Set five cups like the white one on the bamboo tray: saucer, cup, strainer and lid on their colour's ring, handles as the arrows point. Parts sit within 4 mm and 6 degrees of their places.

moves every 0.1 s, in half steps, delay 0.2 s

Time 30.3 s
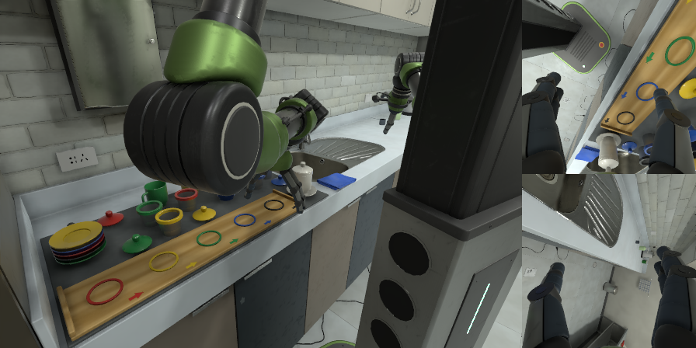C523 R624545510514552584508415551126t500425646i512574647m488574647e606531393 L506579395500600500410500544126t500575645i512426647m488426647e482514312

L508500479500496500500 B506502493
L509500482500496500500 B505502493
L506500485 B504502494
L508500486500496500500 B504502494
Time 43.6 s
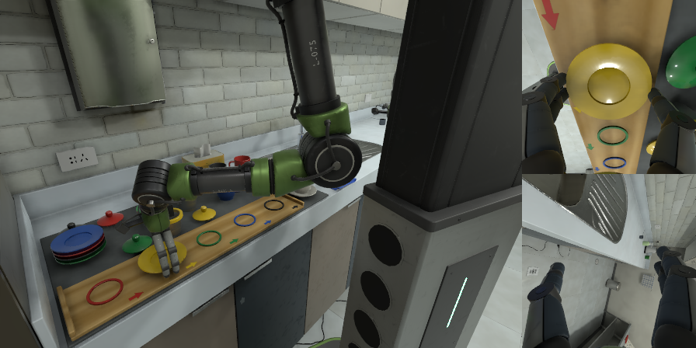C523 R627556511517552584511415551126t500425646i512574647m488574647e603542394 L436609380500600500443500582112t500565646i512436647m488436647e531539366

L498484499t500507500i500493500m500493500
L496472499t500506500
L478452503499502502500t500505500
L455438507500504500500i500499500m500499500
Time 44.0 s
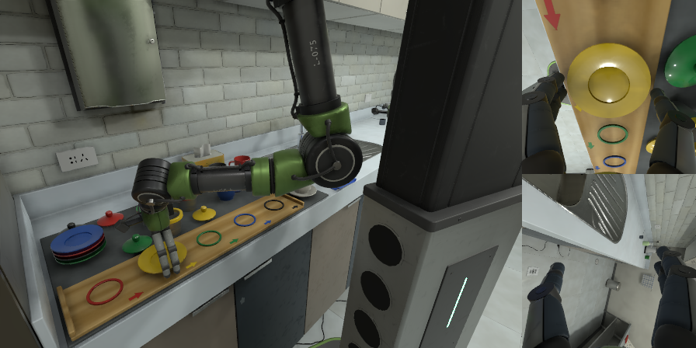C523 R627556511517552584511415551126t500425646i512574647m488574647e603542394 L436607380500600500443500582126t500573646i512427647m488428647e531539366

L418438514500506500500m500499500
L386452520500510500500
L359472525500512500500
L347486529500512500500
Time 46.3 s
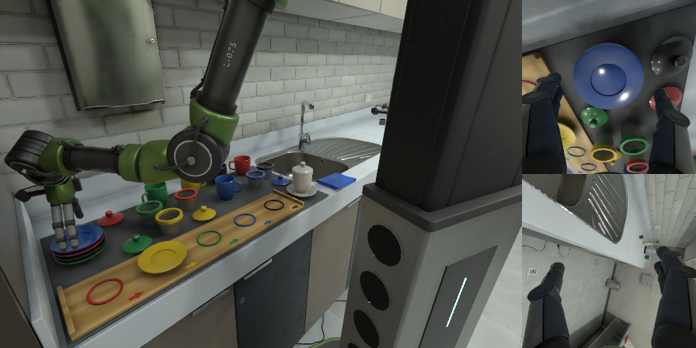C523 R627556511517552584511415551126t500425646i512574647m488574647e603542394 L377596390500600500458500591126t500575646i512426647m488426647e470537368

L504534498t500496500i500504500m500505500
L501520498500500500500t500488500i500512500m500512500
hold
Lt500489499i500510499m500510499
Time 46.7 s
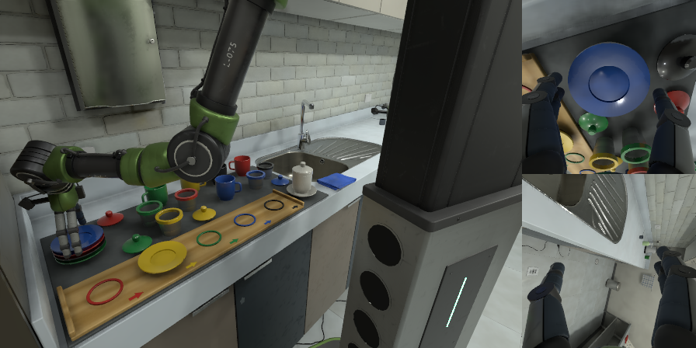C523 R627556511517552584511415551126t500425646i512574647m488574647e603542394 L377602390500600500458500591121t500570646i512432647m488432647e470537368

L503498500t500499500i500499500m500502500
L503498500t500495502i500504501m500502501
Lt500487504i500510503m500508503
Lt500482503i500515503m500512503
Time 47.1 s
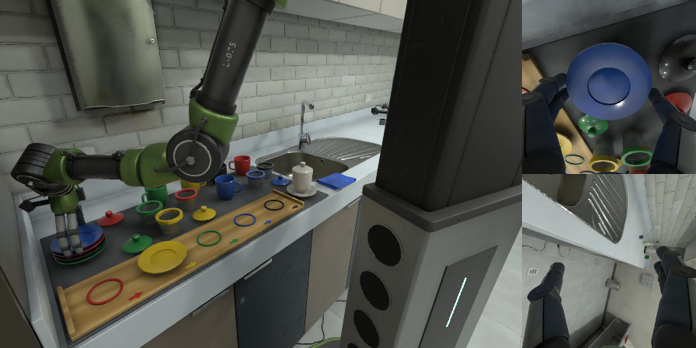C523 R627556511517552584511415551126t500425646i512574647m488574647e603542394 L377603390500600500458500591111t500565645i512436647m488437647e470537368

L504496498m500513502
L504488498t500483502i500515502m500514502
L503472500
L503450512500502500500
L509432529500504500500
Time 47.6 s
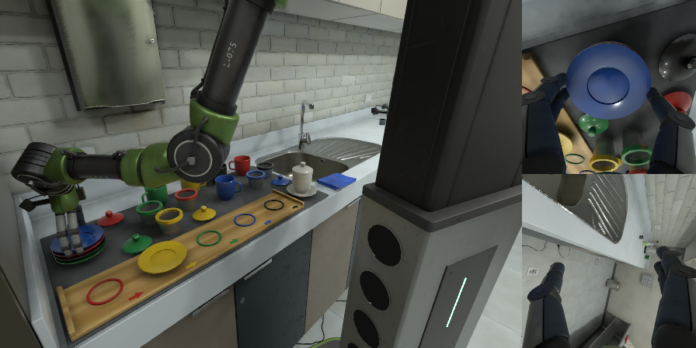C523 R627556511517552584511415551126t500425646i512574647m488574647e603542394 L377602390500600500458500591108t500563646i512437647m488437648e470537368

L516434552500508500500
L525448571500510500500
L533468587500514500500
L539484591500514500500
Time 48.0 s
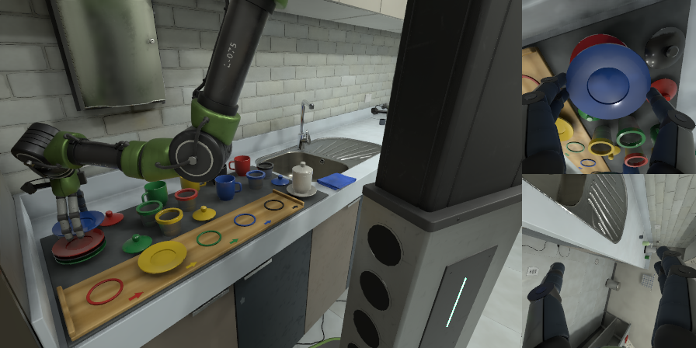C523 R627556511517552584511415551126t500425646i512574647m488574647e603542394 L378592396500600500461500592108t500563646i512437647m488437648e471537369

L551494590500514500500
L561498585500514500500
L576498576502516501500
L589496568503516500500
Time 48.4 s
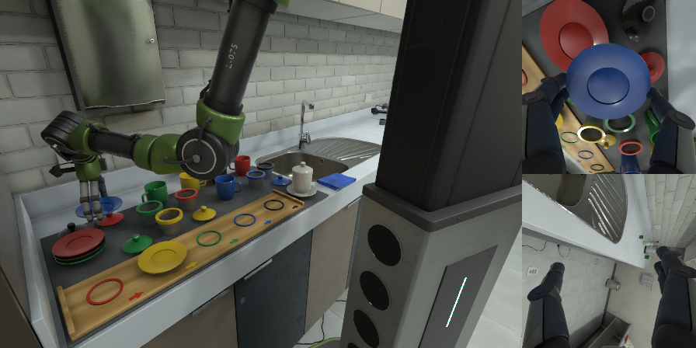C523 R627556511517552584511415551126t500425646i512574647m488574647e603542394 L386590413500600499469501595108t500563646i512437647m488437648e475538374

L604498557501516498500
L619498551501516498500
L637498540500514500500
L652498530500514500500
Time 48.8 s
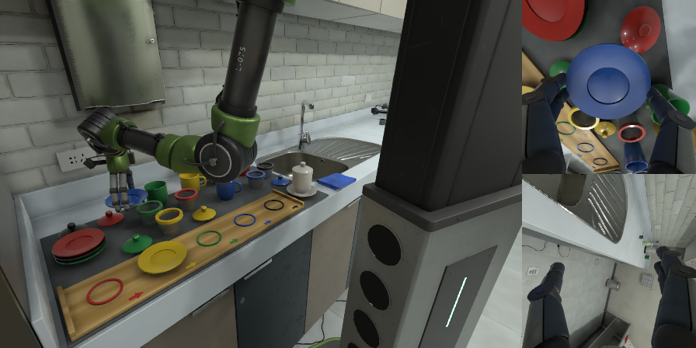C523 R627556511517552584511415551126t500425646i512574647m488574647e603542394 L402589424500600500478500598108t500563646i512437647m488437648e485541374

L665498520500514500500
L673498511501514498500
L679504503501514498500
L680510496501514498500
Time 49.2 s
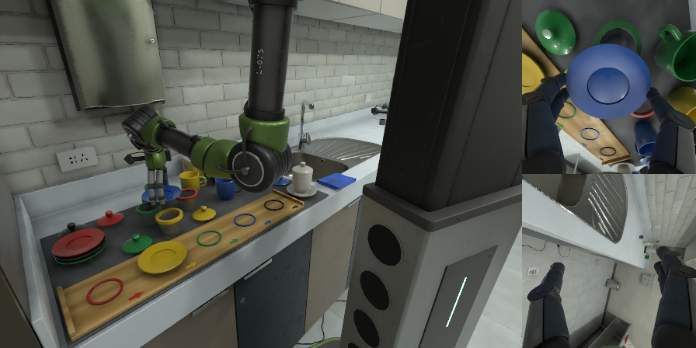C523 R627556511517552584511415551126t500425646i512574647m488574647e603542394 L429589429499600499486500599108t500563646i512437647m488437648e504543366

L678526492501514498500
L673540489501512498500
L670558486501512498500
L659566483501510498500
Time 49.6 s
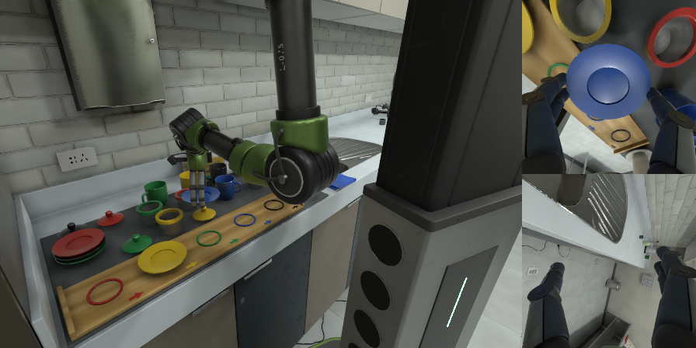C523 R627556511517552584511415551126t500425646i512574647m488574647e603542394 L455592429499600500493500600108t500563646i512437647m488437648e517542354

L632562486501508498500
L597548490501506498500
L556530494
hold
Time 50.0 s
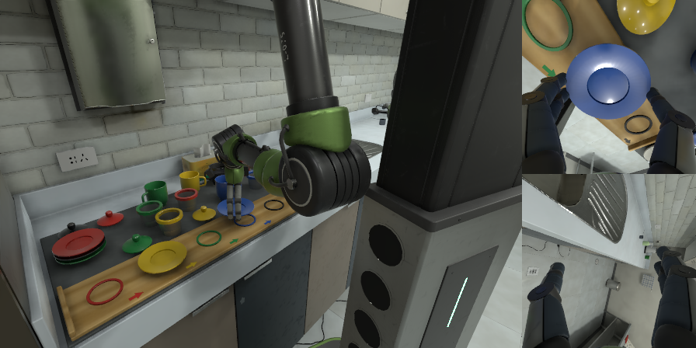C523 R627556511517552584511415551126t500425646i512574647m488574647e603542394 L482603427499600500499500600108t500563646i512437647m488437648e520536333

hold
hold
hold
hold
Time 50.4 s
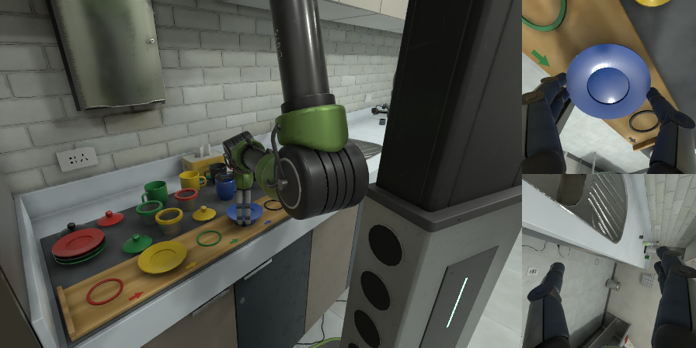C523 R627556511517552584511415551126t500425646i512574647m488574647e603542394 L486605427500600500500500600108t500563646i512437647m488437648e519535331

hold
hold
L498500499
hold
hold
Lt500484502i500516502
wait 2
L500506497
L500512497
L500516497
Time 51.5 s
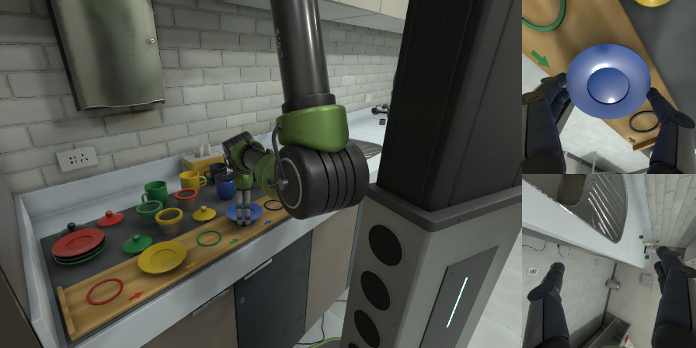C523 R627556511517552584511415551126t500425646i512574647m488574647e603542394 L485605427500600500500500600108t500563646i512437647m488438648e519535331

L498514499t500488502i500512502m500510502
L501510498t500496501i500504501m500503501
L501506498t500501500i500499500m500499500
Lt500502500i500498500m500498500
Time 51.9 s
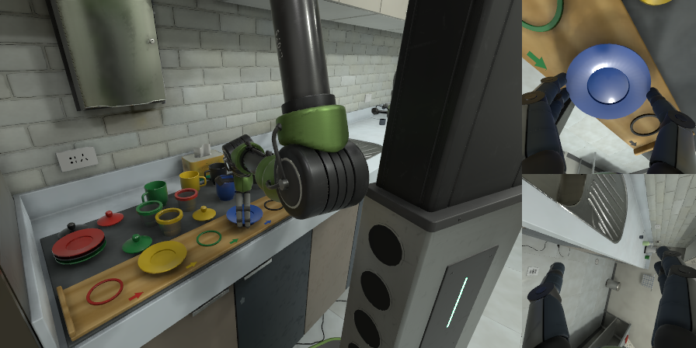C523 R627556511517552584511415551126t500425646i512574647m488574647e603542394 L485608427500600500500500600109t500563646i512437647m488437648e519536332

Lt500503500i500497500m500497500
Lt500504500i500496500m500496500
L498494499t500505500i500496500m500496500
L498486499t500507500i500494500m500494500
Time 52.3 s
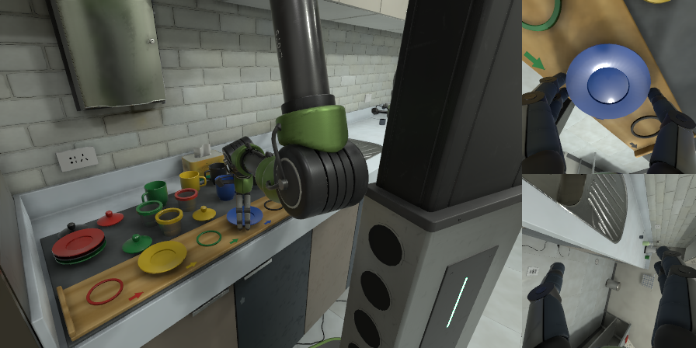C523 R627556511517552584511415551126t500425646i512574647m488574647e603542394 L485608427500600500500500600115t500566646i512434647m488434647e519536332

L493472500t500506500i500495500m500495500
L467450501500498500500
L432430504500496500500
L390428508500494500500m500499500
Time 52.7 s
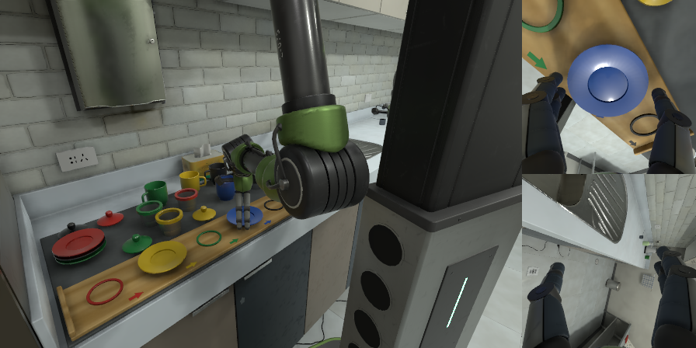C523 R627556511517552584511415551126t500425646i512574647m488574647e603542394 L485606427500600500500500600126t500574646i512427647m488427647e520536332

L357440511500492500500
L334460512500490500500
L326476510499488502500
L322488505499488502500
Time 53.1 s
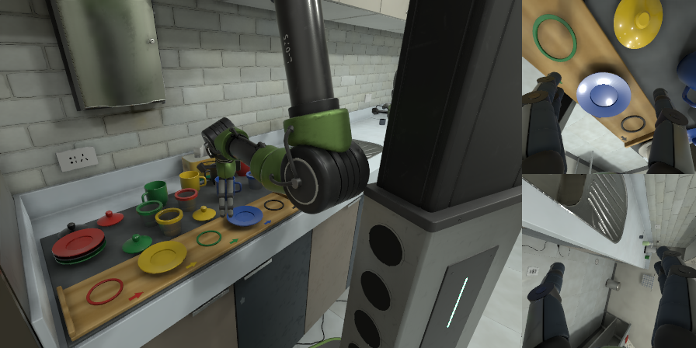C523 R627556511517552584511415551126t500425646i512574647m488574647e603542394 L466595428500600501496499600126t500575646i512426647m488426647e521540347

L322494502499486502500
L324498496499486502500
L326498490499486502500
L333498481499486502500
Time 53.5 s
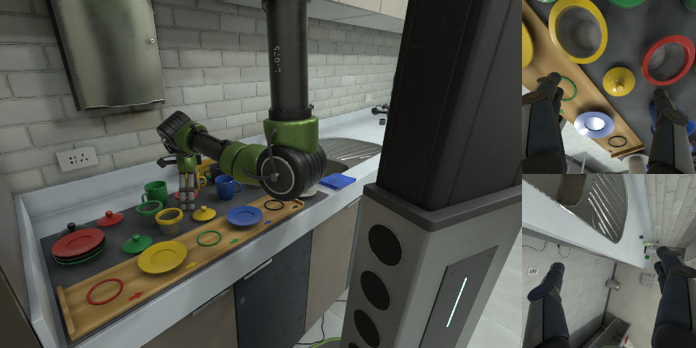C523 R627556511517552584511415551126t500425646i512574647m488574647e603542394 L440593430501600500490500599126t500575646i512426647m488426647e511543361

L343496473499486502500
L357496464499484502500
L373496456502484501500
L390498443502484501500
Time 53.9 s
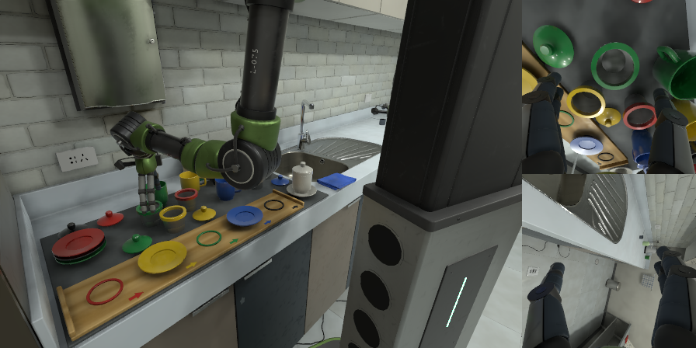C523 R627556511517552584511415551126t500425646i512574647m488574647e603542394 L408593426501600500481500598126t500575646i512426647m488426647e487541373

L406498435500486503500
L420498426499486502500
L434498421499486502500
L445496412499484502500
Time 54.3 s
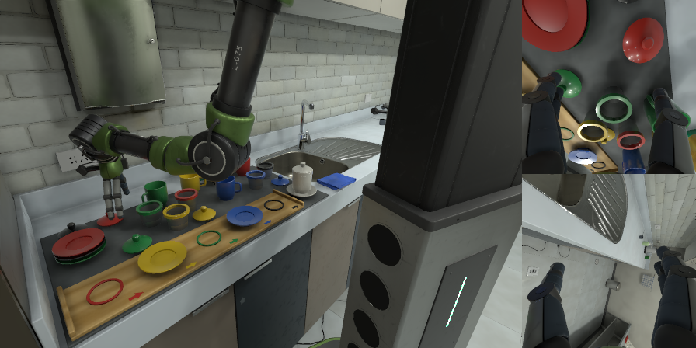C523 R627556511517552584511415551126t500425646i512574647m488574647e603542394 L391593418501600500473500596126t500575646i512426647m488426647e478539374

L456500408499484502500
L466510408499486502500
L475522412500488500500
L482528430500490500500
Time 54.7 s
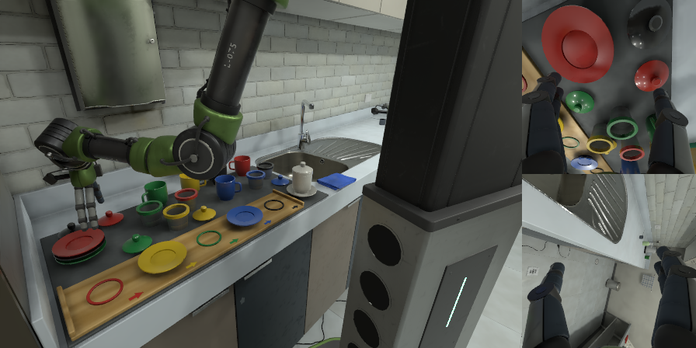C523 R627556511517552584511415551126t500425646i512574647m488574647e603542394 L380593402500600500463500593126t500575646i512426647m488426647e471537371

L490530450
L495520474499496502500
L500510487
hold
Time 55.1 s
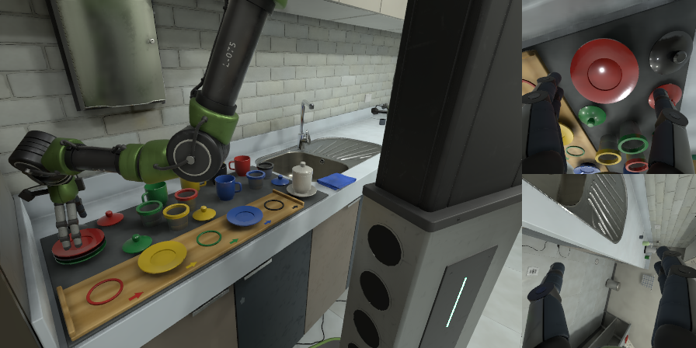C523 R627556511517552584511415551126t500425646i512574647m488574647e603542394 L377598391500600500459500591126t500575646i512426647m488426647e470537368

hold
hold
hold
hold
L503498500
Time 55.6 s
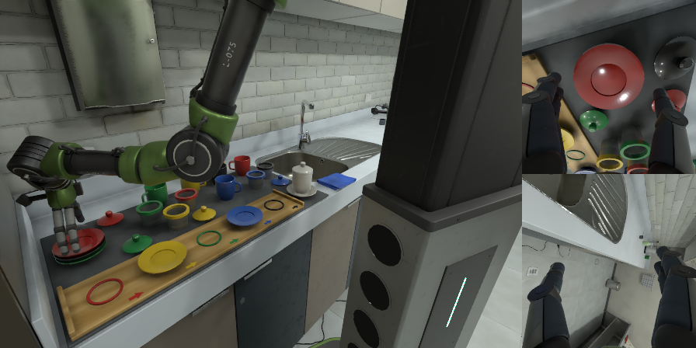C523 R627556511517552584511415551126t500425646i512574647m488574647e603542394 L377599390500600500458500591126t500575646i512426647m488426647e470537368

L504496501
hold
hold
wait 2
L502514497
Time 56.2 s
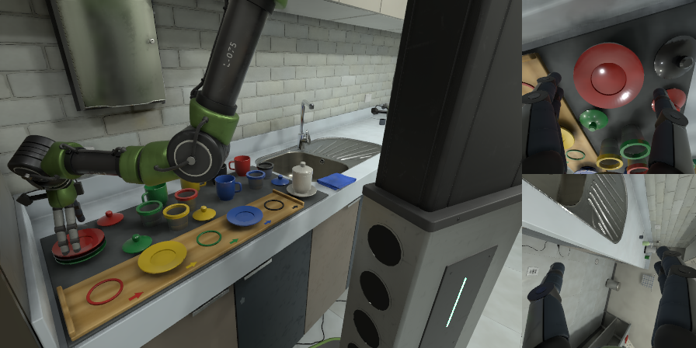C523 R627556511517552584511415551126t500425646i512574647m488574647e603542394 L377599391500600500458500591126t500575646i512426647m488426647e470537368

L502530497
L502538497
L501534498t500496500i500504500m500504500
L501522498t500488500i500512500m500512500
Lt500489499m500511499
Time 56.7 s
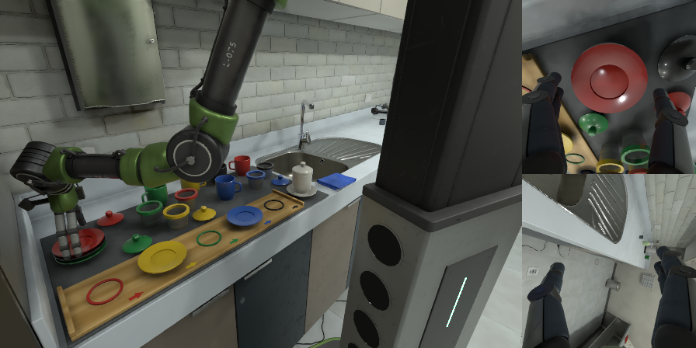C523 R627556511517552584511415551126t500425646i512574647m488574647e603542394 L377603390500600500458500591126t500575646i512426647m488426647e470537368

Lt500491499i500510499m500509499
Lt500503499i500498499m500505499
L503498500t500495502i500503501m500502501
Lt500487503i500508502m500506502
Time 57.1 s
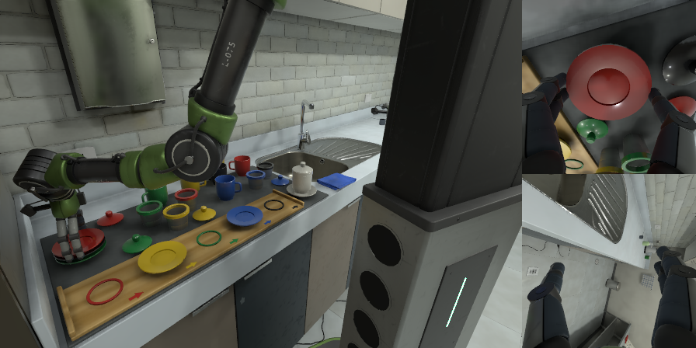C523 R627556511517552584511415551126t500425646i512574647m488574647e603542394 L377606390500600500458500591110t500565645i512437646m488437647e469537368

Lt500479503i500514503m500510503
L503496500t500483502m500512502
L504486498t500483502i500515502m500515502
L506474495i500516502
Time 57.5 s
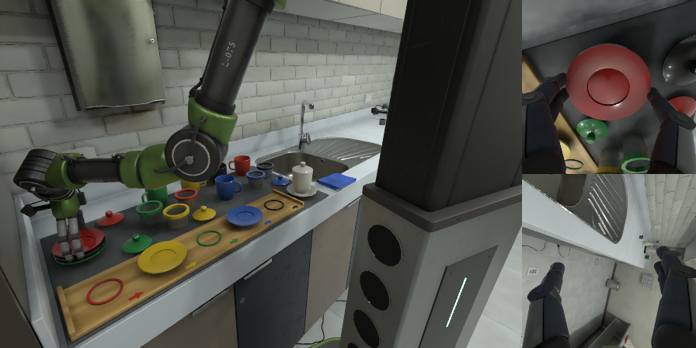C523 R627556511517552584511415551126t500425646i512574647m488574647e603542394 L377606390500600500458500591109t500563646i512437647m488437647e469537368

L517462483
L535458466
L560466440
L586480414
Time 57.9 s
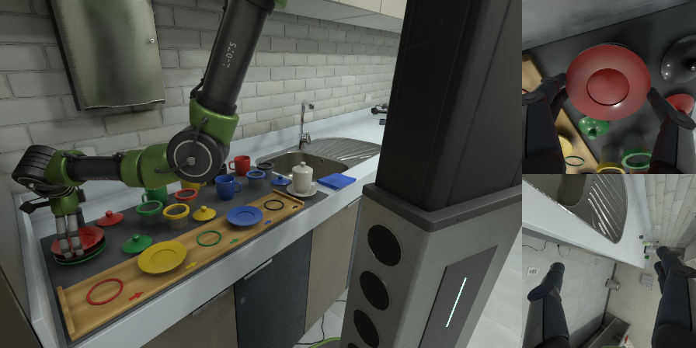C523 R627556511517552584511415551126t500425646i512574647m488574647e603542394 L378602389500600500458500591108t500562646i512437647m488437647e473538368

L605492396
L616500387
L613512387
L606524397
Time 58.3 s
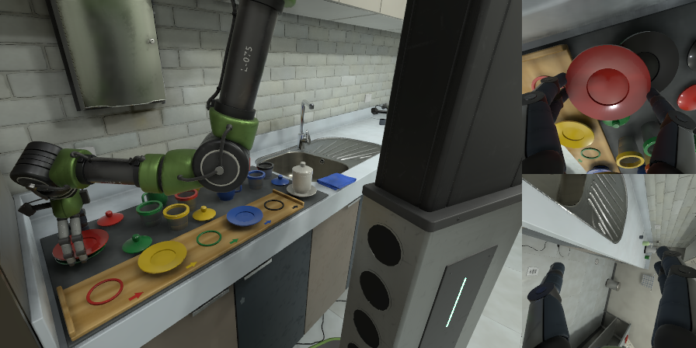C523 R627556511517552584511415551126t500425646i512574647m488574647e603542394 L392599375499600500458500591108t500562646i512437647m488437647e488542364

L582534419
L559534444
L531526468
hold
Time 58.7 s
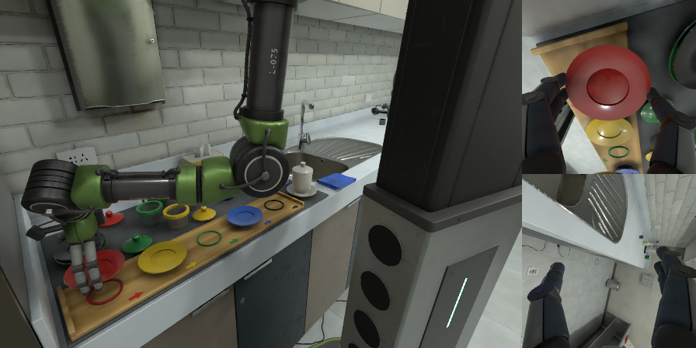C523 R627556511517552584511415551126t500425646i512574647m488574647e603542394 L409603359499600500458500591108t500562646i512437647m488437647e500543365

L505504494
hold
hold
hold
